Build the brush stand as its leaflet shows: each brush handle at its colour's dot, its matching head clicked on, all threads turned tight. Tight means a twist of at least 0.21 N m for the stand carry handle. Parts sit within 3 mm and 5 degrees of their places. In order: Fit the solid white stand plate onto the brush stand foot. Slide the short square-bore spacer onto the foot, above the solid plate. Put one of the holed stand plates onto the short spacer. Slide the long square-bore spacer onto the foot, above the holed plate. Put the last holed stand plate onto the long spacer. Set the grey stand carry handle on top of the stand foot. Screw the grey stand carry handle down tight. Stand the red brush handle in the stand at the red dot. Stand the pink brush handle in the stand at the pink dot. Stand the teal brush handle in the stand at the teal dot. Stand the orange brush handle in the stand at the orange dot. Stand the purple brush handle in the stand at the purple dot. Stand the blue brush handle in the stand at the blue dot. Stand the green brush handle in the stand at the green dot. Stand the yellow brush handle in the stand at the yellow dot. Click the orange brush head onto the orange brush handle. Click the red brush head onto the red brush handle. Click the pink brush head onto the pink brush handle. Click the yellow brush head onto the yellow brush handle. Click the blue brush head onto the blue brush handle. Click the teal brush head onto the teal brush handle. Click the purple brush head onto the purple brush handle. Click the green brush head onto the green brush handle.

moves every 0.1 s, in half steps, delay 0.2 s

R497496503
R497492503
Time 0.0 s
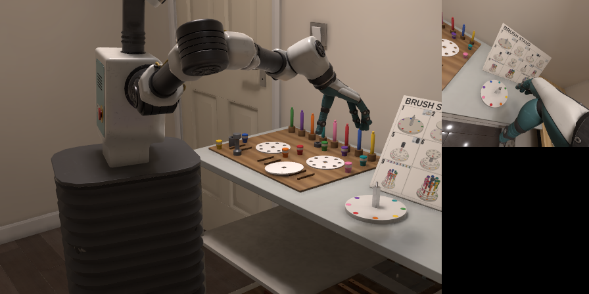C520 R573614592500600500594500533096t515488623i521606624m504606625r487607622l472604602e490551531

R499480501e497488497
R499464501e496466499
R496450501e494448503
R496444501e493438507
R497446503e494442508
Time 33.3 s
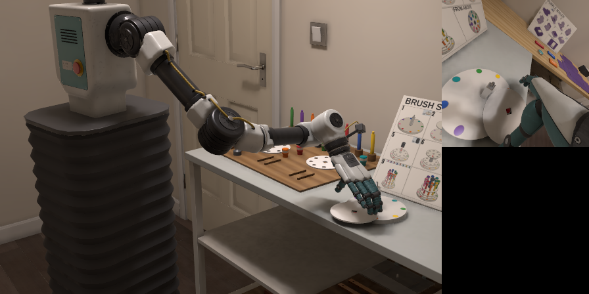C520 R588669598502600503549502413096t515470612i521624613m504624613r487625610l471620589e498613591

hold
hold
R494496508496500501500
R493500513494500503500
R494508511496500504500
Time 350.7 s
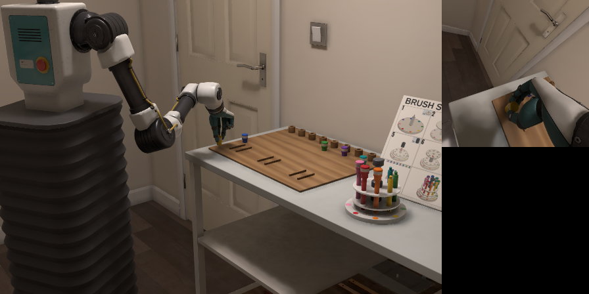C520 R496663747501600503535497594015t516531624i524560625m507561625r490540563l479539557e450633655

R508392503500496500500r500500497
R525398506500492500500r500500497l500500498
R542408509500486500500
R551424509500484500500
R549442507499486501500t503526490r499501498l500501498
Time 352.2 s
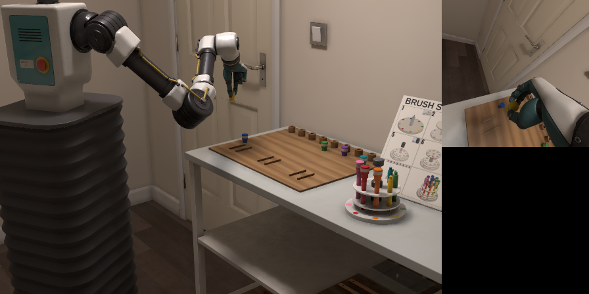C520 R509626748501600503523496597014t516531624i525560625m506561625r490543556l478542550e477615657

B499481486
B498476483
B498471480
B497467477
B497464475
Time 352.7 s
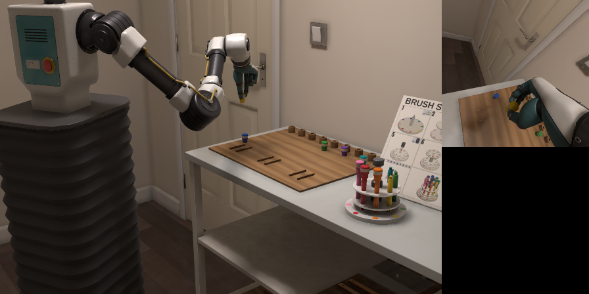C520 R522626737502600503528497596014t516531624i525560625m506561625r490543556l478542550e486615646

B497461473
R494496500500498500500 B496458470
B496456469
R496496499500500500500 B496454467
R499496499 B496452467
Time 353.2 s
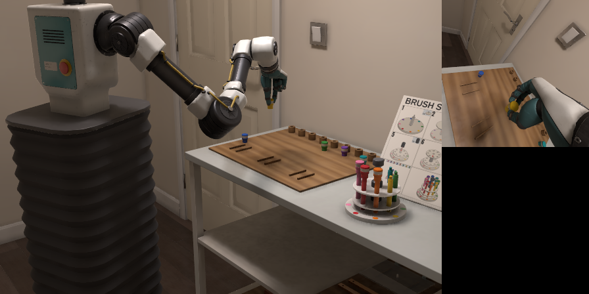C520 R546626710502600503537497593014t516531624i525560625m506561625r490543556l478542550e502615622

B495451466
B495451465
B495451465
B496451466
B496451466
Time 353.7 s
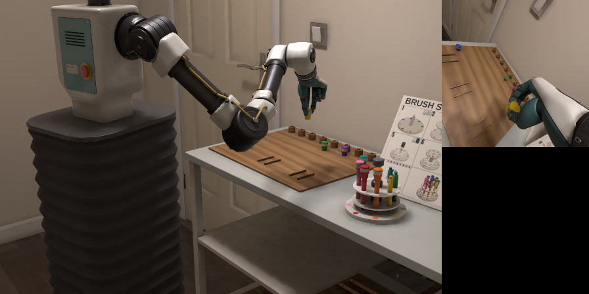C520 R572626673502600503549497587014t516531624i525560625m506561625r490543556l478542550e517615592

B496453467
B496456469
B496458471
Rt504526490i496486495m500488495 B496461473
B497464475
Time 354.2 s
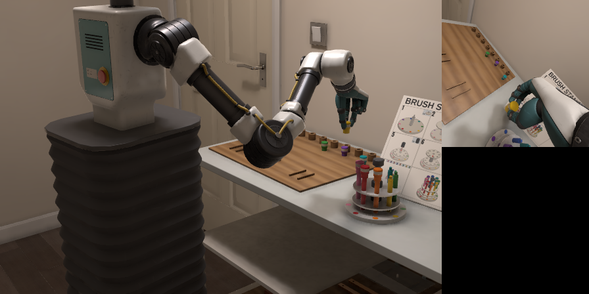C520 R592626634502600503559497580014t516531624i525560625m506561625r490543556l478542550e527615562

B498468477
B498473480
B498476483
B498481487
B499486490
